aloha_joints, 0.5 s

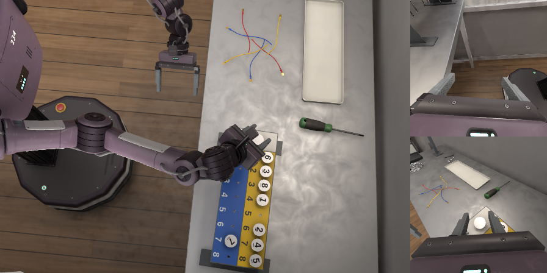R joints 58 -19 37 59 -31 -81 146, 766 -91 163, 51 58 -63, 75 -66 1, 45. L joints 88 51 -115 95 -25 30 -135, 510 88 6, 2 -76 -65, -99 8 -13, 110. Torso joints 664. Camera 655 -448 1277, -3 29 -96, 100 10 0
[1.539, 0.886, -2.007, 1.650, -0.438, 0.522, -2.355, 1.00, 1.011, -0.329, 0.647, 1.036, -0.542, -1.413, 2.540, 0.41, 0.664]

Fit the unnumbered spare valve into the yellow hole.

[1.539, 0.886, -2.007, 1.650, -0.438, 0.523, -2.355, 1.00, 1.009, -0.328, 0.649, 1.036, -0.542, -1.410, 2.538, 0.41, 0.664]
